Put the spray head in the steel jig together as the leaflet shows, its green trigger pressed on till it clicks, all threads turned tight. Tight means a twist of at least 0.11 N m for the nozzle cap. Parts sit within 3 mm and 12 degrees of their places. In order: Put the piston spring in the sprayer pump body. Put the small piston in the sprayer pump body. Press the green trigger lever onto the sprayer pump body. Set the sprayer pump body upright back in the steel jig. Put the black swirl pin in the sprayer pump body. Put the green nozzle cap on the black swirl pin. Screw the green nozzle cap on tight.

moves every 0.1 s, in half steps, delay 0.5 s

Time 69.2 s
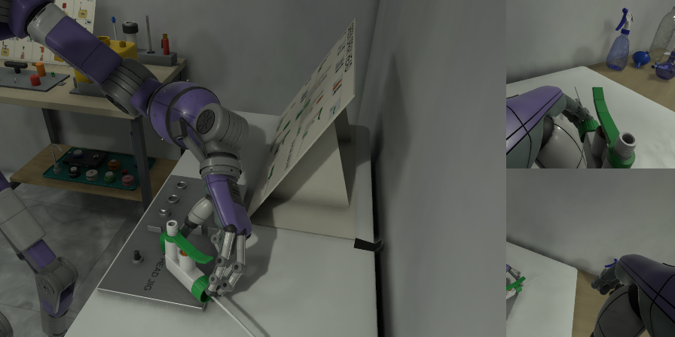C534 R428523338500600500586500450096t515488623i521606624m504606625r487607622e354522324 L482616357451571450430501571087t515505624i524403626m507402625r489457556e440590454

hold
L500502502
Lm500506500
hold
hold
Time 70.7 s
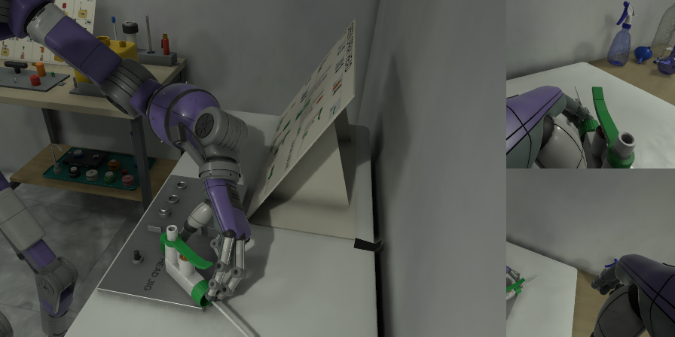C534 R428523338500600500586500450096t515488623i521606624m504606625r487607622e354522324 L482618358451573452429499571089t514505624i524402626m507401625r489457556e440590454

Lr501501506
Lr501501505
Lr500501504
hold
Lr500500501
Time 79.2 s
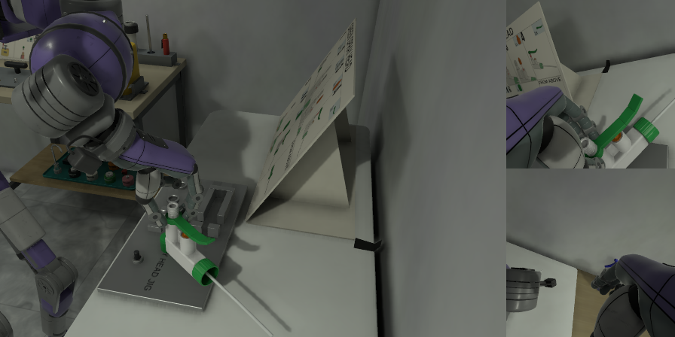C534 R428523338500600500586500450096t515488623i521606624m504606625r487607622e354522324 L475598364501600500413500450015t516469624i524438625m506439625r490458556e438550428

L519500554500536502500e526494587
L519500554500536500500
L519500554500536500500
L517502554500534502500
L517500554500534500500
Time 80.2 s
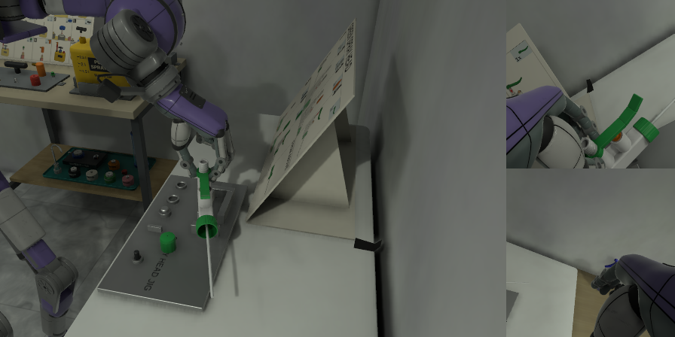C534 R428523338500600500587500450096t515488623i521606624m504606625r487607622e354522324 L483596392501600499401501512015t516469624i524438625m506439625r490458556e455549471

L507520519500510500500
L504514513500506502500
hold
hold
hold
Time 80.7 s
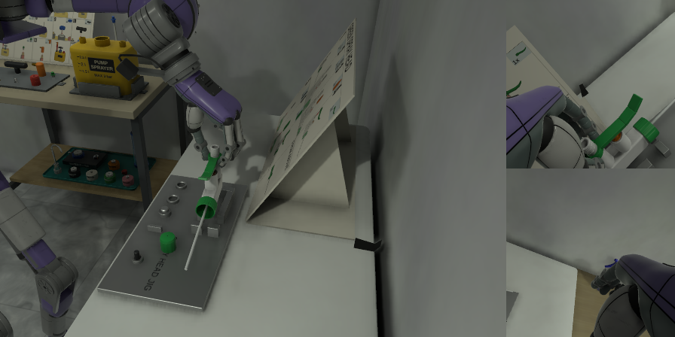C534 R428523338500600500586500450096t515488623i521606624m504606625r487607622e354522324 L487596402501600500406501535015t515469624i523438625m506439625r490457556e454551488

L498506500498500498500
L498510500
L498512500498500498500
L500508500
L500508500
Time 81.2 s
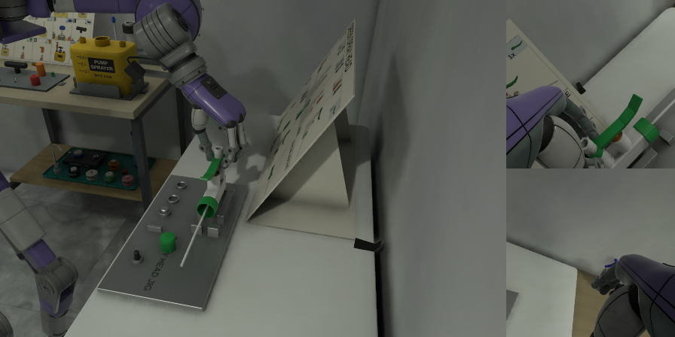C534 R428523338500600500586500450096t515488623i521606624m504606625r487607622e354522324 L488599406500600500409500541015t515469624i523438625m506439625r489457556e453552491

L500506500
L500504500
L500506500
hold
hold
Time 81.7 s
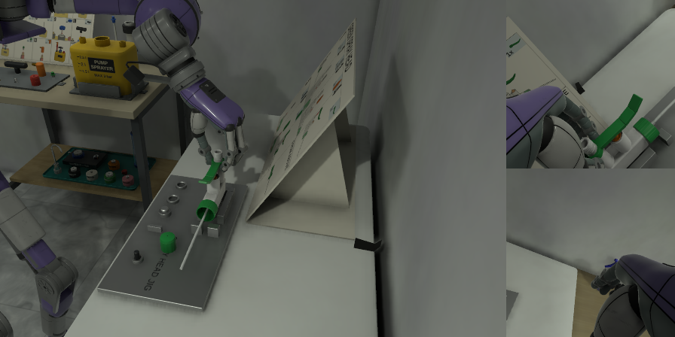C534 R428523338500600500586500450096t515488623i521606624m504606625r487607622e354522324 L488601406501600498409502541015t515469624i523438625m506439625r489457556e453553492

hold
L498502500m500510495
L498500500
L500498502
hold
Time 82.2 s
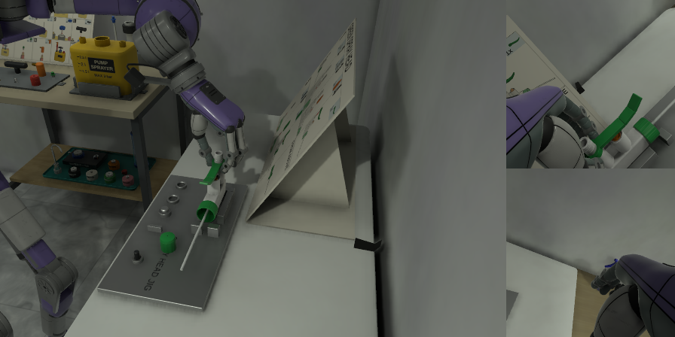C534 R428523338500600500586500450096t515488623i521606624m504606625r487607622e354522324 L488602406502600498409502541015t515469623i523438625m506439625r489457556e453553492

L502500502
L502502502
L500506502
L500508500
hold
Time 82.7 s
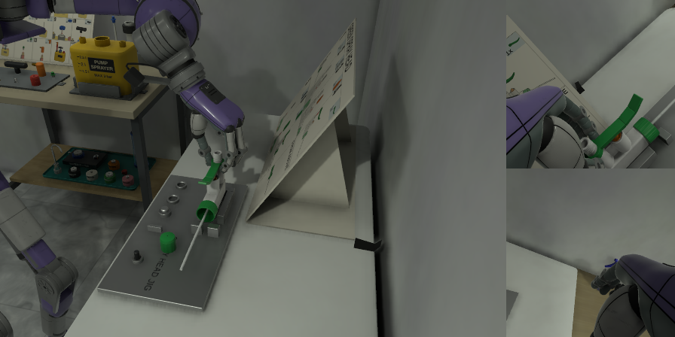C534 R428523338500600500586500450096t515488623i521606624m504606625r487607622e354522324 L488602406501600498409502541015t515469623i523438625m507439625r489457556e453553492

hold
hold
L499500504498498500500
L499496506494498501500
L501496508492498501500
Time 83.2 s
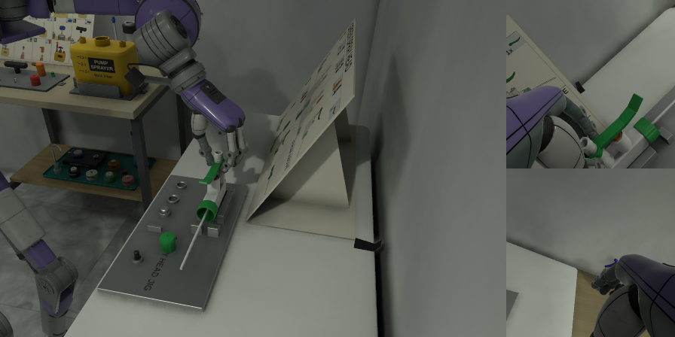C534 R428523338500600500586500450096t515488623i521606624m504606625r487607622e354522324 L488602406502600498409502541015t515469623i523438625m507440625r489457556e453554493

L501500508492500501500
L499502504494500501500
L500504502
L500506500
L500508500
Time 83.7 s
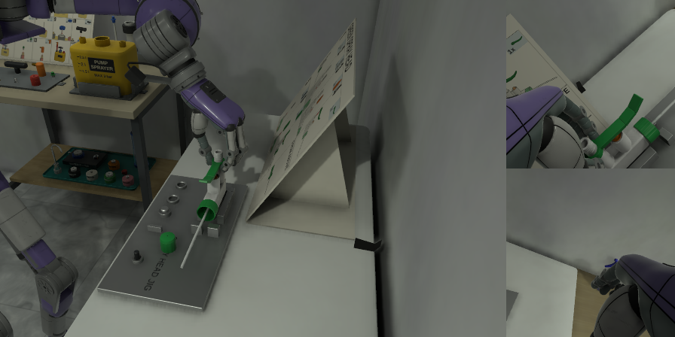C534 R428523338500600500586500450096t515488623i521606624m504606625r487607622e354522324 L488601406501600496409503540015t515469623i523438625m507439625r489457556e453554494

hold
hold
L500502500
L502498500500500502500
L504498499497500507500
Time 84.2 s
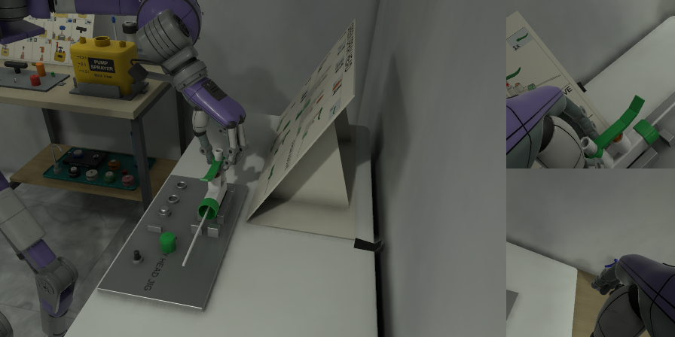C534 R428523338500600500586500450096t515488623i521606624m504606625r487607622e354522324 L488602407501600492408504540015t515469623i523438625m507440625r489457556e452554496

L506496499496500511500
hold
hold
hold
L500500498498500502500
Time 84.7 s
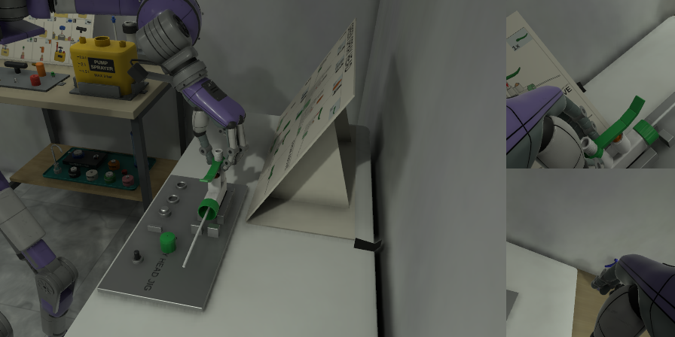C534 R428523338500600500586500450096t515488623i521606624m504606625r487607622e354522324 L488602407500600492408504540015t515469623i523438625m507440625r489457556e452555496

L500502498
L500504498500500502500
L500504498
hold
L502502500
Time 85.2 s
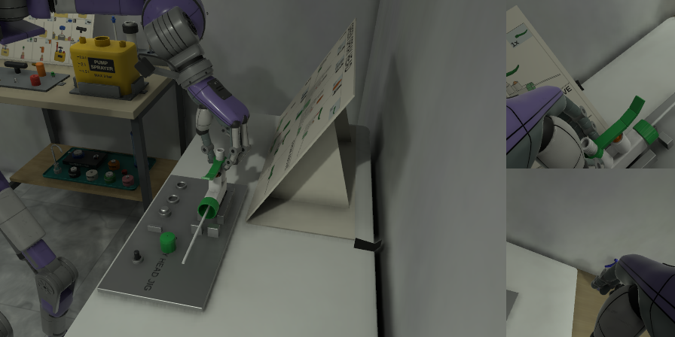C534 R428523338500600500586500450096t515488623i521606624m504606625r487607622e354522324 L489601407496599490408500540015t515469623i523438625m507440625r489457556e452554496

hold
L500504500
L498504502500500498500
L496506503499500496500
hold
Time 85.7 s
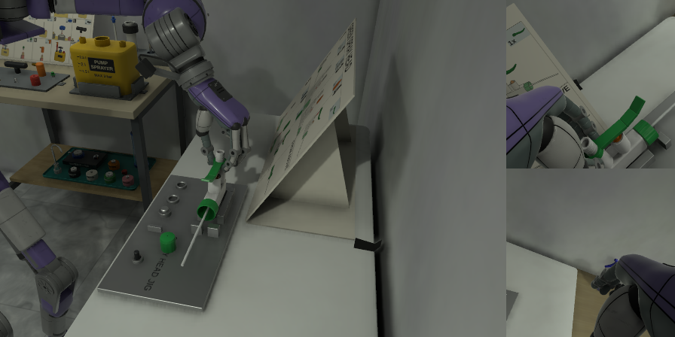C534 R428523338500600500586500450096t515488623i521606624m504606625r487607622e354522324 L488602406494599490408499540015t515469623i523438625m507440625r489457556e452555496

hold
hold
L504504499501500506500
L506500499501500508500
L506500499501502508500
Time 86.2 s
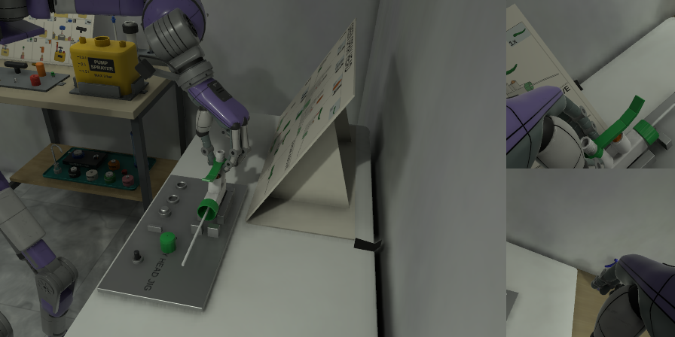C534 R428523338500600500586500450096t515488623i521606624m504606625r487607622e354522324 L488602406496599490408500540015t515469623i523438625m507440625r489457556e452555496

hold
L502500500500500500500
hold
L500500500500500498500
L498502500499500496500
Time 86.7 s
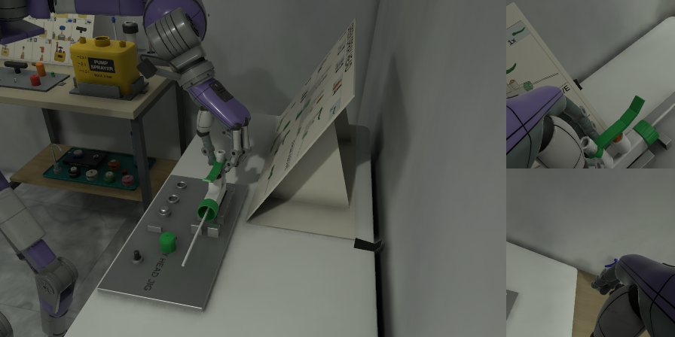C534 R428523338500600500586500450096t515488623i521606624m504606625r487607622e354522324 L489602406493599490408498540015t515469623i523438625m507440625r489457556e452555495

hold
L496504501499500496500t502483495m499509497
L494506503499500494500
L492508503499500494500
L494508503499500496500
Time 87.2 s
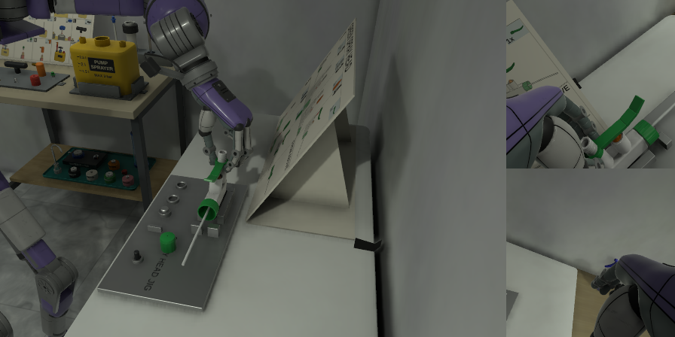C534 R428523338500600500586500450096t515488623i521606624m504606625r487607622e354522324 L489602406492599490409497540015t515469623i523438625m507440625r489457556e452555495

hold
hold
L500504502
L500500502500500500500
L498498502500502498500
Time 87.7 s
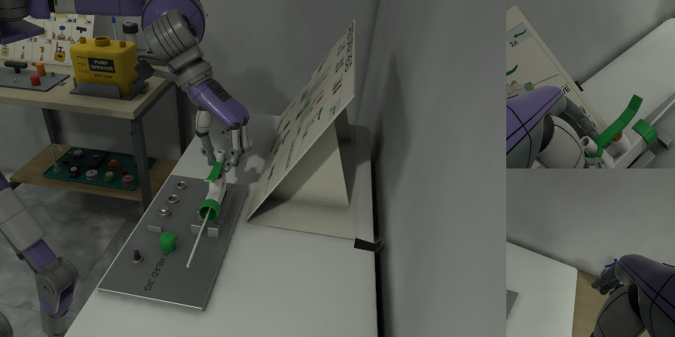C534 R428523338500600500586500450096t515488623i521606624m504606625r487607622e354522324 L488602407497599489408501540015t516469624i523438625m506440625r489457556e452555496

L498498500
L498498500t500482494
hold
L500498500498500500500
hold
